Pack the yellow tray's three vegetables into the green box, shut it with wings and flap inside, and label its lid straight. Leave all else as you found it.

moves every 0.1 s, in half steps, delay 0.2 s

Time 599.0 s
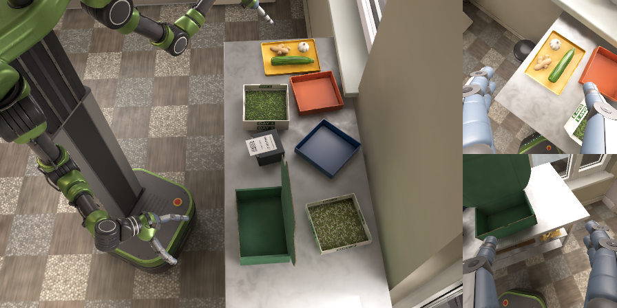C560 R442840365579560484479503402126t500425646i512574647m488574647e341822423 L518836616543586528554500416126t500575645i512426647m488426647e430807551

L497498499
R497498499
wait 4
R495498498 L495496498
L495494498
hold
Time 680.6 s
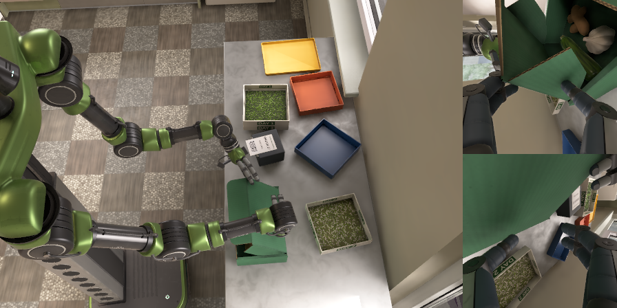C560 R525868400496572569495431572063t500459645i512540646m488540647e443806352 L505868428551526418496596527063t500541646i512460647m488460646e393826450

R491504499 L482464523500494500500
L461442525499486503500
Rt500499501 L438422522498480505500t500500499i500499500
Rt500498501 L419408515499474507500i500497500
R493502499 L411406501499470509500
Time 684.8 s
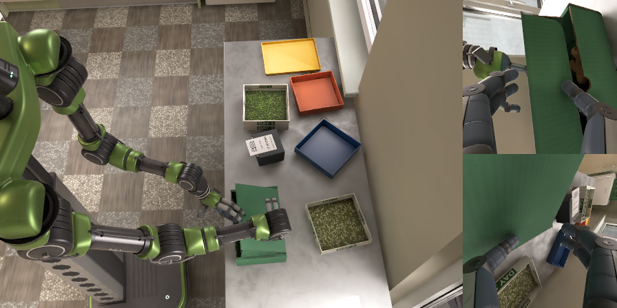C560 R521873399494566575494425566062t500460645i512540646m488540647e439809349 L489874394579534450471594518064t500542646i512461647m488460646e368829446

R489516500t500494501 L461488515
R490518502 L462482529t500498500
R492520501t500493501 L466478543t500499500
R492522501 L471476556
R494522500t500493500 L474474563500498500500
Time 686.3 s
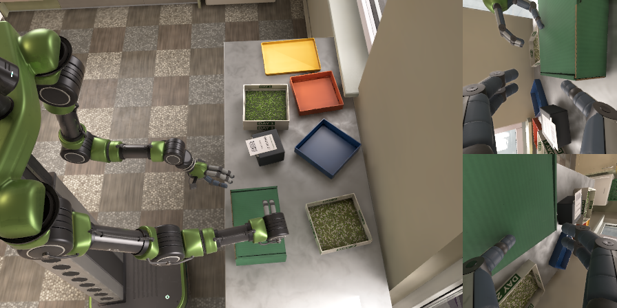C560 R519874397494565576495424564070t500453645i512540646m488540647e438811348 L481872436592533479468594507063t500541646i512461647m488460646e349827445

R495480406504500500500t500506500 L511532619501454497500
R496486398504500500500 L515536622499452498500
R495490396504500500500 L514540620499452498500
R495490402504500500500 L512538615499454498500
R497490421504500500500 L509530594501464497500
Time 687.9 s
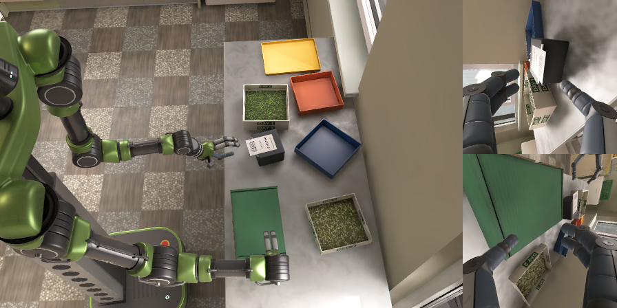C560 R518870368494561579496421561064t500458645i512540646m488540647e434814335 L487885473592531524470595492050t500534646i512467647m488466646e360829443

L543524510t500494498i500505499m500504499
L541516511t500499500i500501500m500501500
L540510511t500495500i500504500m500503500
L535504511t500493498i500506499m500505499
L532500508t500500501i500501500m500500501
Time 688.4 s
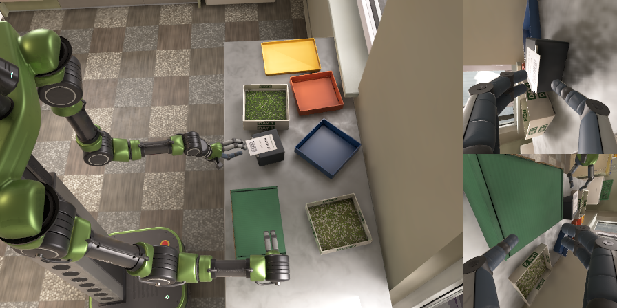C560 R518870368494561579496421561064t500458645i512540646m488540647e434814335 L495890475592530524471595492034t500525645i512475646m488474646e370829445

L522500506t500497500i500503500m500503500
L517498504t500503502i500499501m500501501
Lt500502500
hold
Lt500501500
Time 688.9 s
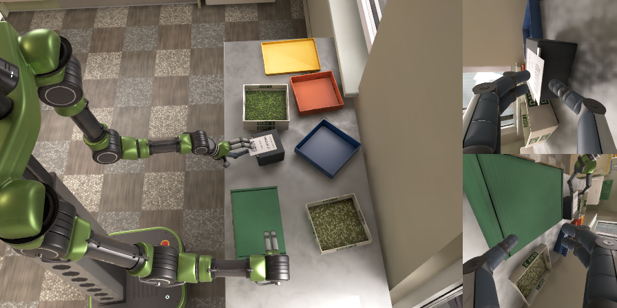C560 R518870368494561579496421561064t500458645i512540646m488540647e434814335 L501891477592531524470595492028t500522645i512478646m488477647e375829447

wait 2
Lt500495500i500505500m500505500
hold
Lt500495500i500505500m500505500
Lt500495500i500505500m500506500
Lt500495500i500505500m500505500
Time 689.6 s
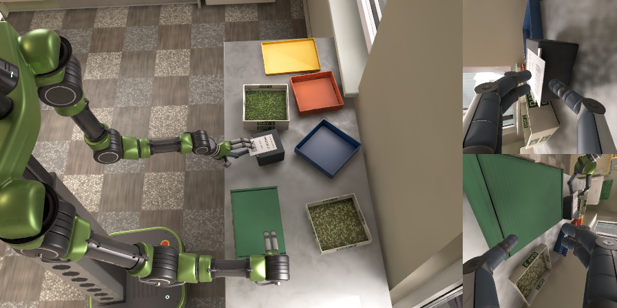C560 R518870368494561579496421561064t500458645i512540646m488540647e434814335 L502891477592531524470595492021t500520645i512482647m488481647e375829447

Lt500495500i500505500m500506500
Lt500495500i500505500m500506500
Lt500495500i500505500m500506500
Lt500495500i500506500m500506500
Lt500495500i500506500m500506500
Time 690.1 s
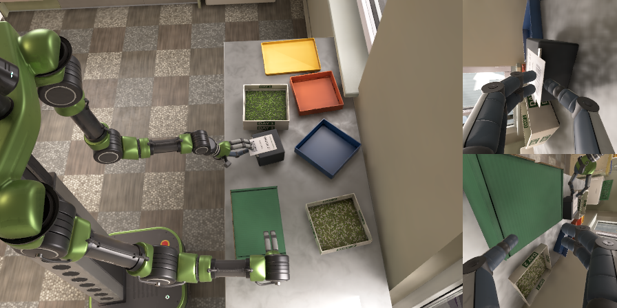C560 R518870368494561579496421561064t500458645i512540646m488540647e434814335 L502891477592531524470595492008t500513646i512488647m488489647e375829447

Lt500495500i500506500
Lt500498499i500501499m500502499
Lt500496498i500503498m500504498
Lt500493496i500505497m500506497
L498496501t500492496i500506497m500507496
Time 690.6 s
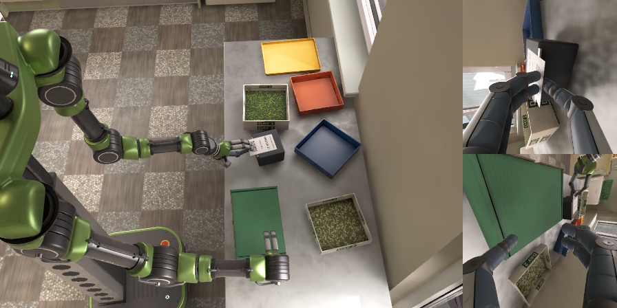C560 R518870368494561579496421561064t500458645i512540646m488540647e434814335 L501891477592531524470595492000t500509646i512493647m488493647e375829447

L498486501t500492496i500507497m500508496
L498472501m500508497
L500458500t500493497
L498440501
L498420501
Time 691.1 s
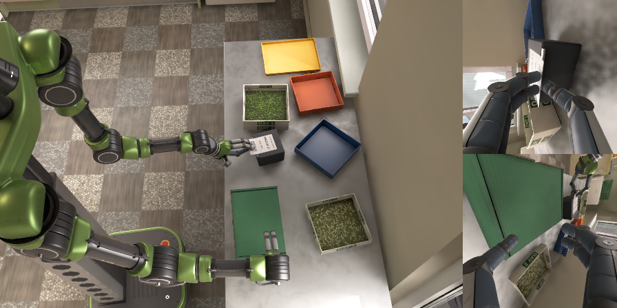C560 R518870368494561579496421561064t500458645i512540646m488540647e434814335 L502887477592531524470595492000t500507644i512494646m488494647e375829446

L498416501
L500424500
L500446500
L500468500
hold
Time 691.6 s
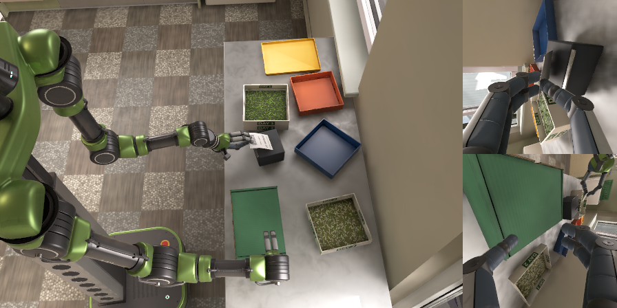C560 R518870368494561579496421561064t500458645i512540646m488540647e434814335 L502873477592531524470595492000t500507644i512494646m488494647e372829446

hold
hold
hold
L496498484
L495498463500502500500
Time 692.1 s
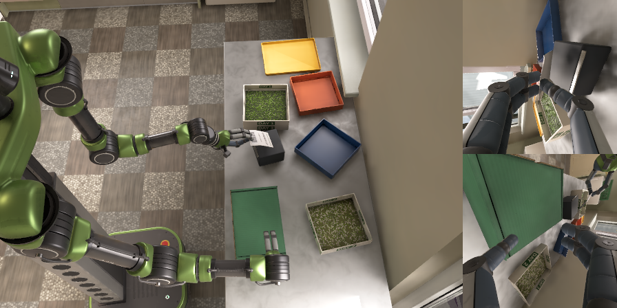C560 R518870368494561579496421561064t500458645i512540646m488540647e434814335 L502871477592531524470595492000t500507644i512494646m488494647e372829446

L492496430500506500500
L488496401500508500500
L485494378500510500500
L486494365500510500500
L484494359500510500500
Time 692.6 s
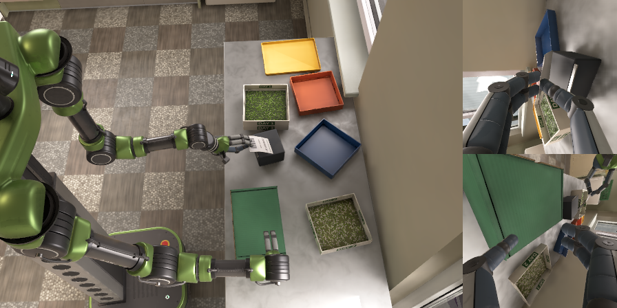C560 R518870368494561579496421561064t500458645i512540646m488540647e434814335 L501870465593531521470595493000t500507644i512494646m488494647e368829445

L486494358500512500500
L486494358500512500500
L486494358500512500500
L486494358500512500500
L486496358500512500500
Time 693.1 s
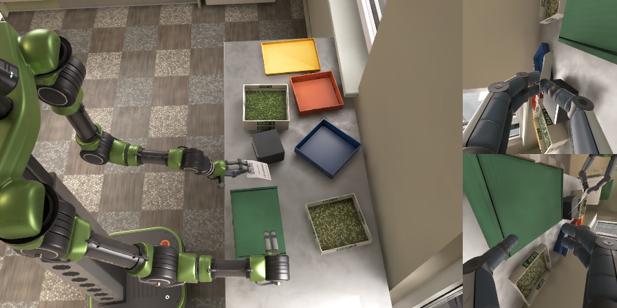C560 R518870368494561579496421561064t500458645i512540646m488540647e434814335 L499869436594531515469595496000t500507644i512494646m488494647e367829446

L490500363498510501500
R496498502 L497506371498508501500
R498498510 L506516387
R498500520 L510526407
R499502544502500499500 L508530436499502503500
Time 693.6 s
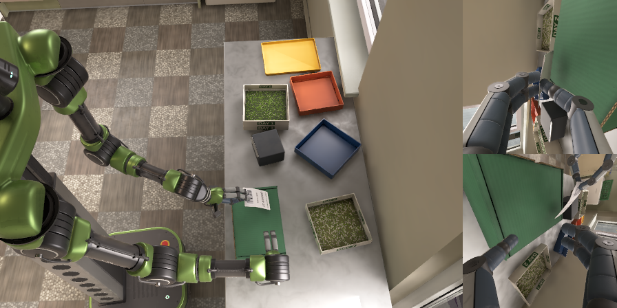C560 R518870368494561579496421561064t500458645i512540646m488540647e434814335 L497870407595531509469595497000t500507644i512494646m488494647e375829443

R499504565 L503532462499502507500
R500506587 L497530484499502509500
R499508600 L493528494498502512500
R497512606 L491528499498502516500
R496518604 L492526501499500518500
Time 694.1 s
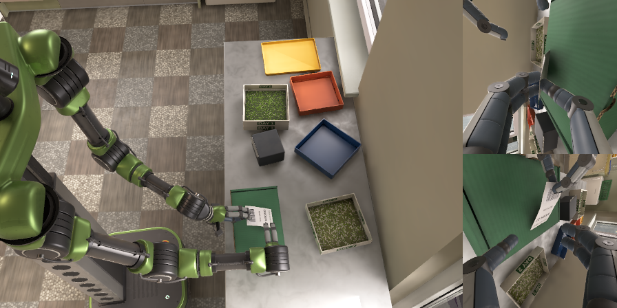C560 R518871379494560580496420560064t500458645i512540646m488540647e435814340 L499876396594535508466594498000t500507644i512494646m488494647e380828438

R495522591 L494520500499500518500
R491524576 L496516500498500516500
R488524555 L497510499499500513500
R483522537 L498508501499500509500
R476516521
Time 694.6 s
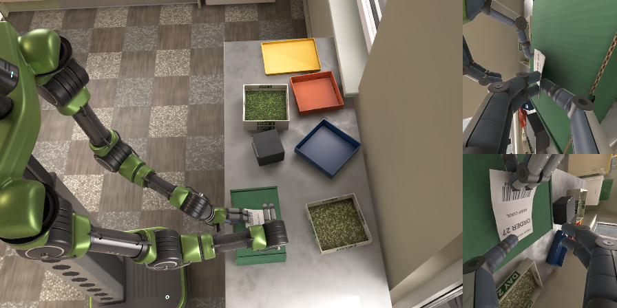C560 R518876399494560580495420560064t500458645i512540646m488540647e437812347 L497882396588546507454589497000t500507644i512494646m488494647e383828437

R467510510 L498502501499500503500
R462506503 L498500501
R461504499
R467508499 Lt500494498m500508496
R476512499
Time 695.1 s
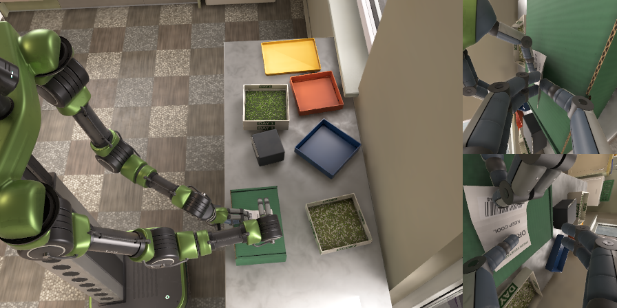C560 R512878402494560580495420560062t500461645i512540646m488540647e431815348 L497882396587549507452587496000t500507644i512494646m488494647e384828437

R485512500
R489512500t500495501
Rt500493501 L498498501500500500500
Rt500492501
Rt500490501
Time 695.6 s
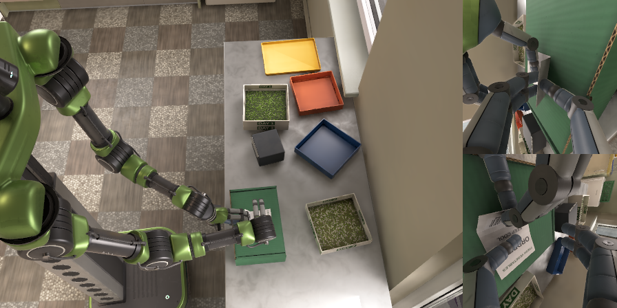C560 R510879402495560580495420560058t500464645i512540646m488540647e429817347 L497883396587549507451587496000t500508645i512494646m488494647e384828437

Rt500489501
Rt500488501
Rt500487501
Rt500486501 Lt500497499i500503499m500504498
Rt500485501 Lt500499500i500500501m500501500
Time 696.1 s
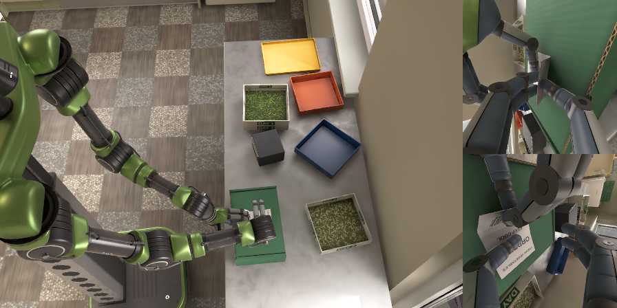C560 R510879402495560579495420560059t500464645i512540646m488540647e429817347 L497883396587549507451587496000t500508645i512494646m488494647e384828437

Rt500484500 L497496499t500502500i500498500m500498500
Rt500484500 L497496499501500502500t500503500i500497500m500497500
Rt500483500 L497498497t500504499i500496499m500496499
Rt500483500 L497498497499498503500t500507500i500493500m500492500
Rt500482500 L497498497t500507500
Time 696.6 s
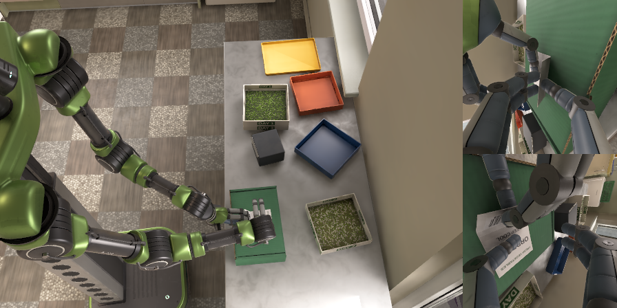C560 R510879402495560579495420560060t500463645i512540646m488540647e429817347 L497882396587549507451587497002t500511645i512491647m488492647e384828437

Lt500507501
Rt500481500 L498498496t500505501
Rt500481500 Lt500504501
Rt500480499
Rt500480499
